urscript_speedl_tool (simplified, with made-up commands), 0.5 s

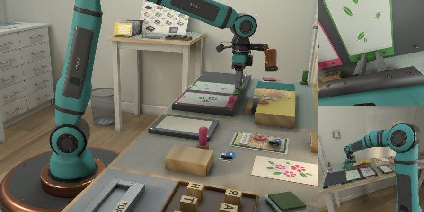R 306 380 1367, 0 100 0, 33 0 94, 27. Base. Camera 422, 0 32 95, 100 0 0

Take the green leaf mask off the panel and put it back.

speedl(in_tool([0.001, 0.051, -0.063, 0.00, 0.00, 0.00]), a=5)
rq_move(216)
set_base([0.000, 0.000, 0.000])
